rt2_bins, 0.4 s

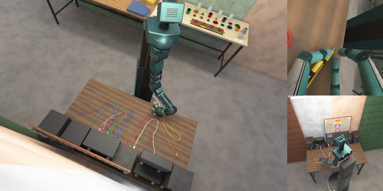R 242 53 33, -64 -32 -69, -70 62 36, 18, tips 0 -18 152, 15 8 152, -15 9 152. Base. Camera 807 -231 1374, -46 12 -88, 6 99 11

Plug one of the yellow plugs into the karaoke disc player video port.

0 152 147 135 122 141 128 219 128 128 128 128 128 128 128 128 128 128 128 128
